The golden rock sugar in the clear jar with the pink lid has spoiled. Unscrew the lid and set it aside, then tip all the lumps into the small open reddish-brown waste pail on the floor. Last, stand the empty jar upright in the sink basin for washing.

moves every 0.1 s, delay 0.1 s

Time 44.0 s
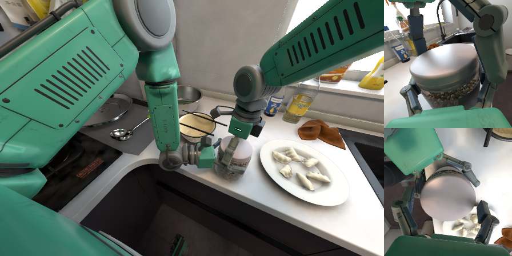C540 R535580317500600500561500579116e559473254 L538586317600506507507500400106e477498319 E524540

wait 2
R500499499500500500460
R500499499500500500460
R500499499500500500460
hold
R500498499500500500460
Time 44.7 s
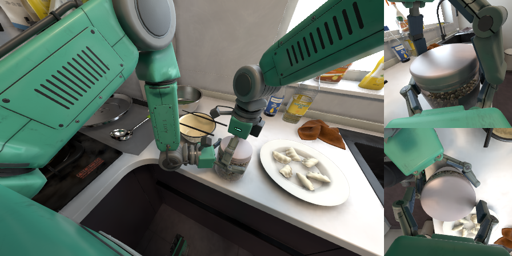C540 R535580317500600500562500579100e559473254 L538586317600506507507500400106e477498319 E524540

R500498499500500500460
R500499499500500500490
R500499499500500500490
R500499499500500500490
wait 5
R498500499
R496502498500499500500e504504505
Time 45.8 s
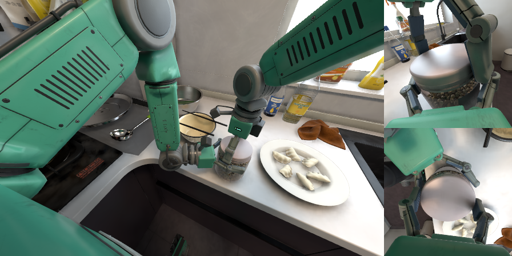C540 R535580317500600500562500579100e559473254 L538586317600506507507500400106e477499320 E524540

R495503498500496500500e510506507
R496503499500491501500e513507508
R496503499499486501500e512507507
R496503498499481501500e511507507 L500500498499502500500
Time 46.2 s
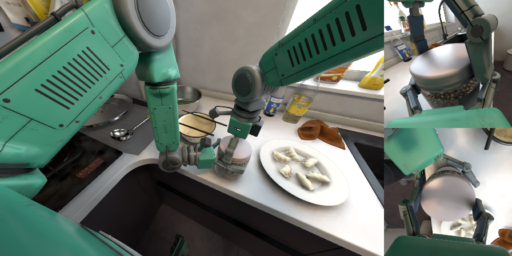C540 R535580317500600500555500584100e563474256 L537586317599506510510500400106e477499320 E524540

R496503498500476501500e513507507
R496503498500473501500e516508508
R497503498499469500500e517509509
R497503498499466500500
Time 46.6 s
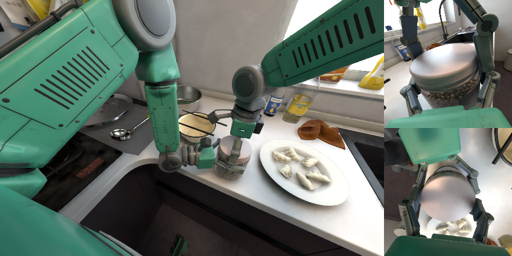C540 R535580317500600500516500599100e568475257 L537586317599506509509501400106e477499320 E524540

R497502499500461500500
R498502499500457501500e524514510
R499501500500453501500
R499500500500449501500
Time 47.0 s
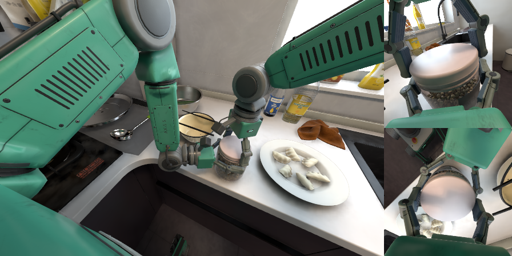C540 R535580317500600500461500592100e578479260 L537586317599506508508500400106e477498320 E524540

R500499500500447500500
R500499500500447500500
R500498500500446501500
R500498500501446501500e522519508
